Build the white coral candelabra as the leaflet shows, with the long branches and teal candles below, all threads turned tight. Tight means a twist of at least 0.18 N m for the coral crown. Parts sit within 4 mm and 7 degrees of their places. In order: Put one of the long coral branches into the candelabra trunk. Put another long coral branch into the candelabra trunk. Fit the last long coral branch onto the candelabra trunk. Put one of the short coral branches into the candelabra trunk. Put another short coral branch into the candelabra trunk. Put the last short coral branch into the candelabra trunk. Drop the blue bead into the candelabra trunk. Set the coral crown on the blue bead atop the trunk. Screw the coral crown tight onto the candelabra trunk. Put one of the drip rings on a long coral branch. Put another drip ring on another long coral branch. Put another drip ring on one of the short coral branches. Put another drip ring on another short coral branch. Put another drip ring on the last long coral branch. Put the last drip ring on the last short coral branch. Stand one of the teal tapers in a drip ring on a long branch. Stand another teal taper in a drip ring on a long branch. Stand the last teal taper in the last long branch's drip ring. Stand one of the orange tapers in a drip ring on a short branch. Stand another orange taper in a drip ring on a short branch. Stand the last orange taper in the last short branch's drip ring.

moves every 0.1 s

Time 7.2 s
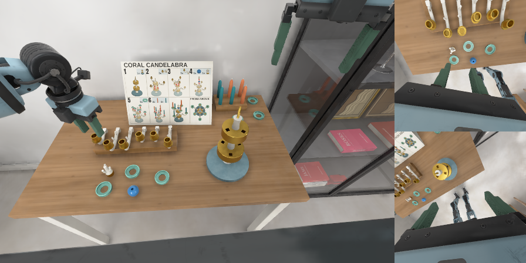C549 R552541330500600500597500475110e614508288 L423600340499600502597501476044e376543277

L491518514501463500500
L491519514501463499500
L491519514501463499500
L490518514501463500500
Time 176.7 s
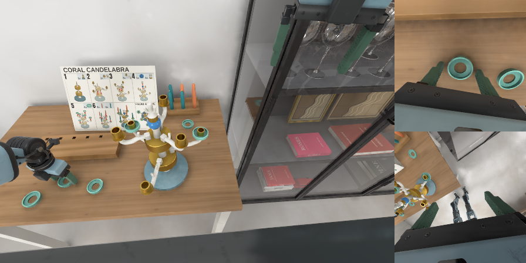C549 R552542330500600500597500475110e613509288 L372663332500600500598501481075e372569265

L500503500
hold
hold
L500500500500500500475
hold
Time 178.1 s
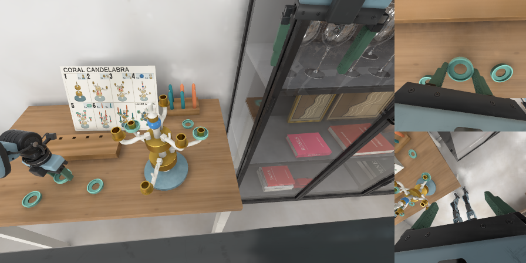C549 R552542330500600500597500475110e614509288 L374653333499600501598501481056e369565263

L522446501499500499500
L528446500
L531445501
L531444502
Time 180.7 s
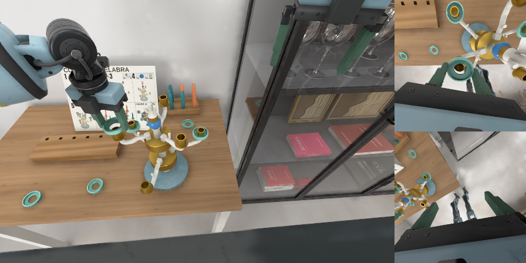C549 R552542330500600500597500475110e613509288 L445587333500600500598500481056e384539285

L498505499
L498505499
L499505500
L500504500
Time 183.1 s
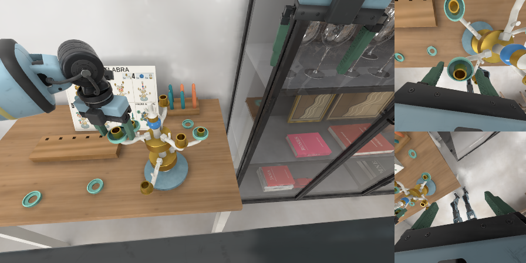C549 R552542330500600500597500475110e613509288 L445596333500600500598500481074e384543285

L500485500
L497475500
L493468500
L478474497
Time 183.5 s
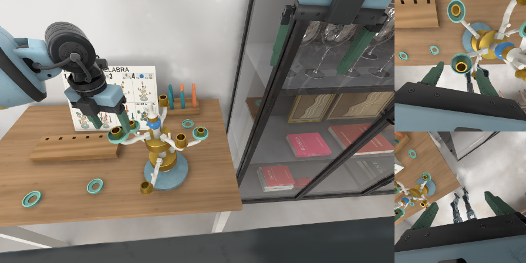C549 R552542330500600500597500475110e613509288 L444586333500600500598500481074e383539284

L457492492
L443513489
L443528490e469510464
L452541491
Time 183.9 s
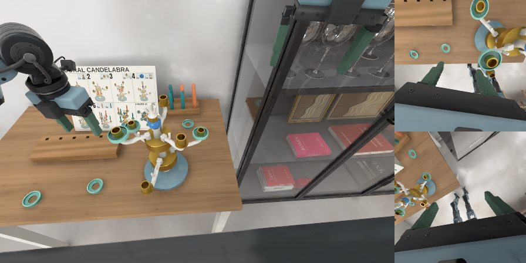C549 R552542330500600500597500475110e614509288 L423589330500600500598500481074e372541272

L463551493
L472557494
L478561495
L482563496
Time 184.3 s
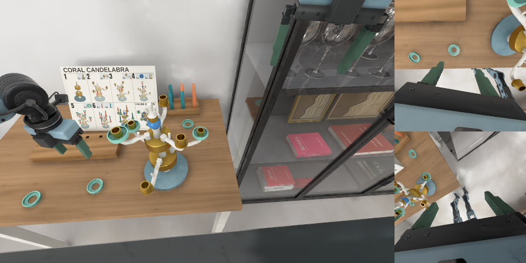C549 R552542330500600501597500475110e614509288 L409613327500600500598500481074e366549263

L485564496
L486563497e503519500
L487562497e505519503
L489554498
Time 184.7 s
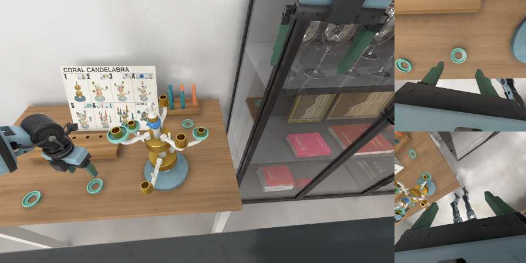C549 R552542330500600501597500475110e614509288 L403640326500600500598500481074e367558263

L492545497
L495532499
L498522499
L499512500
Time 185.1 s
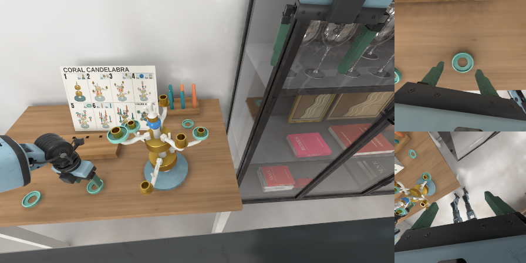C549 R552542330500600501597500475110e614509288 L401655325501600500598499481074e370565264

L500505500
hold
hold
hold
L503508501500500501500
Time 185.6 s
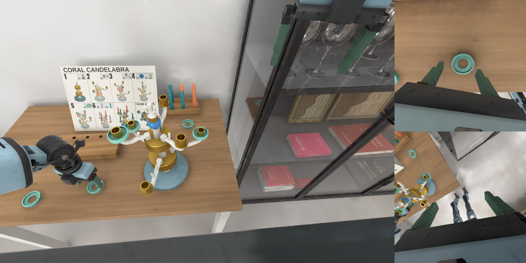C549 R552542330500600500597500475110e614509288 L401657325501600500598499481074e370565264

L506516501
L505519500
L502515500
L500508499
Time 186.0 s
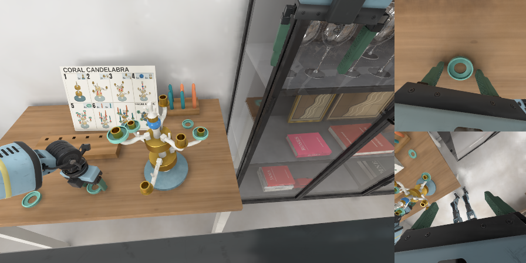C549 R552542330500600500597500475110e613509288 L403664326500600500598500481074e372569266

L501502500
hold
hold
L500500500500500500476
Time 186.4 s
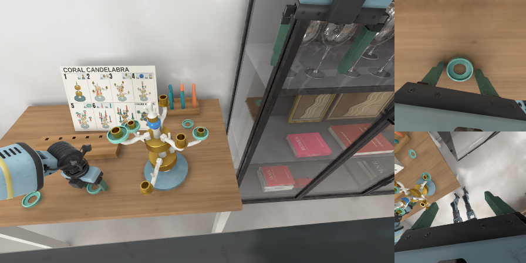C549 R552542330500600500597500475110e613509288 L403664326500600500598500481074e373569266

hold
hold
hold
L500498500
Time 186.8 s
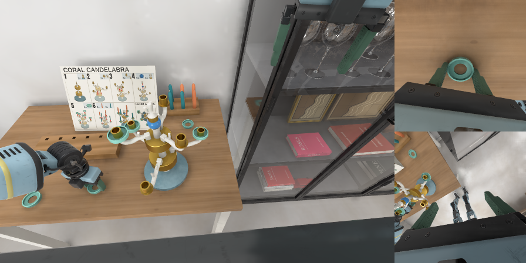C549 R552542330500600500597500475110e614509288 L403664326500600500598500481056e373569266

L500489500
L502478499
L509464495500499500500
L518455489e489478493
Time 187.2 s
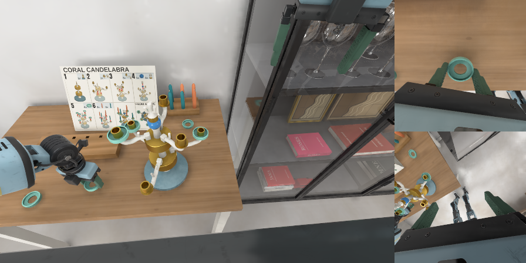C549 R552542330500600500597500475110e614509288 L406653324500600500598500482056e370565264

L527451484499498500500
L534453479499497500500
L538454476499497500500
L538453476499497499500
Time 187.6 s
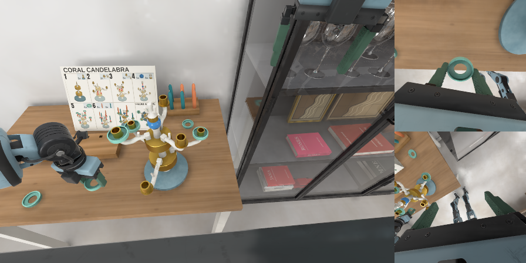C549 R552542330500600500597500475110e613509288 L420632315499600500599501486056e367557262

L539452476499497499500
L540453477500497500500e504485511
L542454481500497500500e510484519
L544454486499497499500e516485526
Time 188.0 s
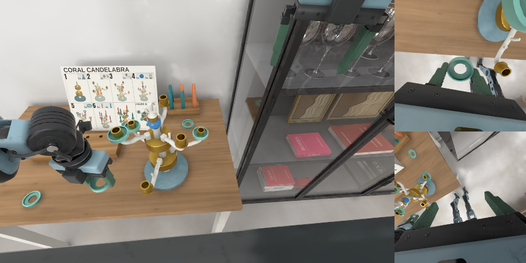C549 R552542330500600501597500475110e613509288 L436612306499600501599501490056e368551267

L547456492499497499500e523486533
L550459499499496500500e531485540
L552462509499496500500e539483543
L553467517499497500500
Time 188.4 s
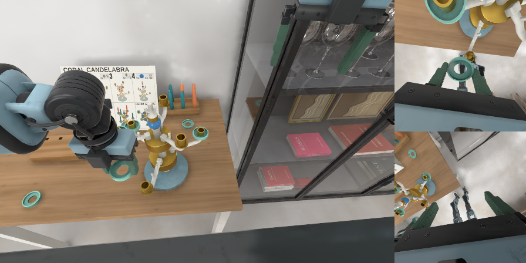C549 R552542330500600500597500475110e613509288 L458595306499600499600500495056e381544282

L552473525500497500500
L552477531501497500500
L550481535501497499500
L548483535500497499500
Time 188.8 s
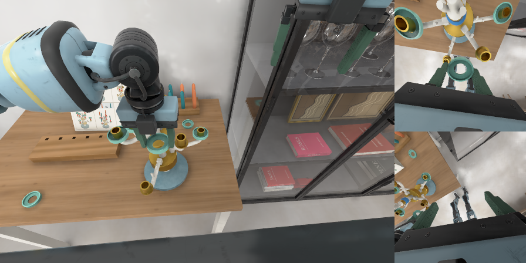C549 R552542330500600500597500475110e613509288 L480585319500600499600500500056e403539297

L540491529
L530499522501499500500
L516508513
L506513506
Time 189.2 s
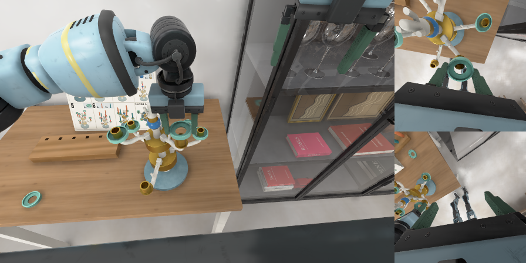C549 R552542330500600500597500475110e613509288 L491585327499600499600501501056e418538302

L500510502
hold
L500500500
L500500500500499500500
L500500500
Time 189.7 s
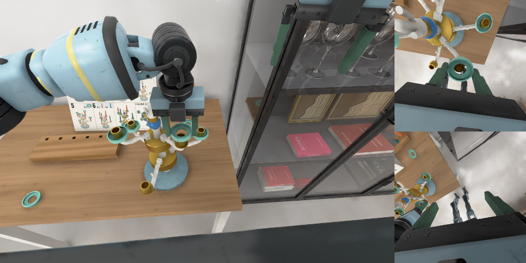C549 R552542330500600501597500475110e613509288 L491587327500600500600500502056e418539302

hold
hold
L500501499
L499503498
L498505497
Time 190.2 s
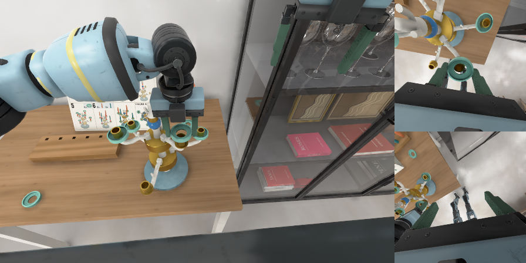C549 R552542330500600500597500475110e613509288 L491588327500600500600500502056e418540302

L499505498
L500504499
L500504500
L500504500
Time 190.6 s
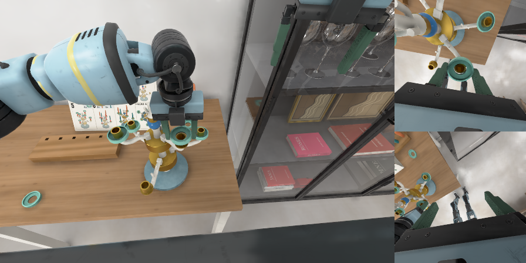C549 R552542330500600500597500475110e614509288 L491590326500600500600500502056e417541302

L499503500
L499503500
L500504500
L500505500
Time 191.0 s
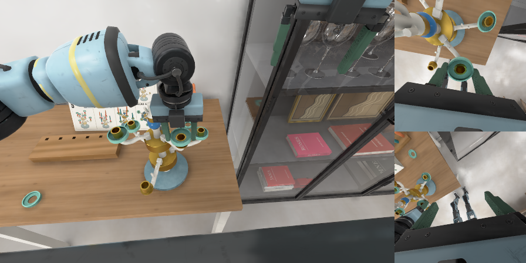C549 R552542330500600500597500475110e614509288 L490591326500600500600500502056e417542302

L500505500
L499506500
L499506500
L500506500
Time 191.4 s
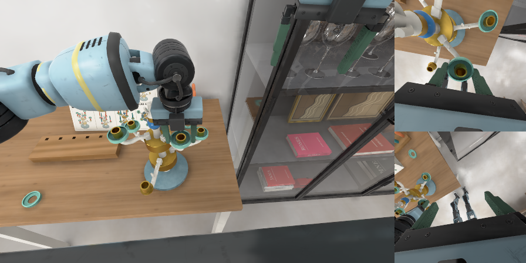C549 R552542330500600500597500475110e614509288 L490594326500600500600500502056e417543302

L500505500
L500505500
L500504500
hold
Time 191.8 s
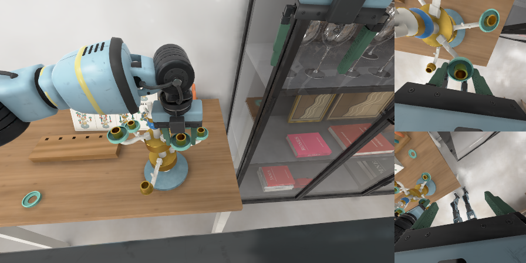C549 R552542330500600500597500475110e613509288 L490596326500600500600500502056e417544302

hold
L500501500500500500518
hold
hold
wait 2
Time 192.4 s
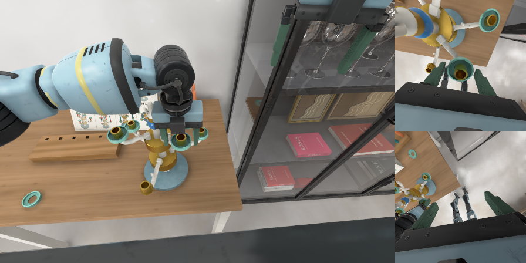C549 R552542330500600500597500475110e614509288 L490596326500600500600500502074e417544302

hold
hold
hold
L500495500
L500486501
